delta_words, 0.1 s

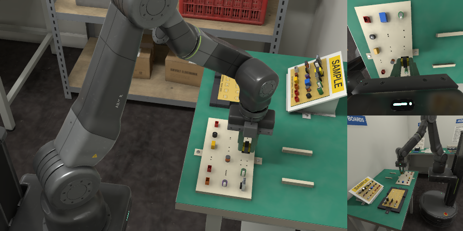R 202 909 832, 0 100 0, 98 0 -18, 20. Base. Camera 960, 1 69 72, 100 -1 0

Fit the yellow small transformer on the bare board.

R right 9 up 9 away 51 tipaway 0 close 6 B500500500
